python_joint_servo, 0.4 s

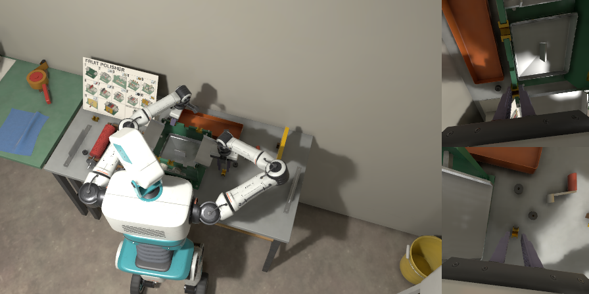R joints 116 54 -123 118 -81 74 63, 399 -250 63, 0 -1 -100, -9 -100 1, 31. L joints 101 -11 -105 35 -82 98 -56, 587 39 136, 4 26 -97, -99 15 0, 18. Torso joints 352. Base. Camera -559 -346 1832, 52 6 -85, 15 -99 2
right.servo_j([2.028, 0.945, -2.141, 2.051, -1.418, 1.293, 1.094])
right.gripper.move(0.031)
left.servo_j([1.767, -0.184, -1.830, 0.602, -1.437, 1.717, -0.977])
left.gripper.move(0.018)
torso.move(0.352)
base.move(0.000, 0.000, 0.000)

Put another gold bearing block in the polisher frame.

left.servo_j([1.751, -0.175, -1.835, 0.626, -1.443, 1.699, -0.960])
left.gripper.move(0.000)
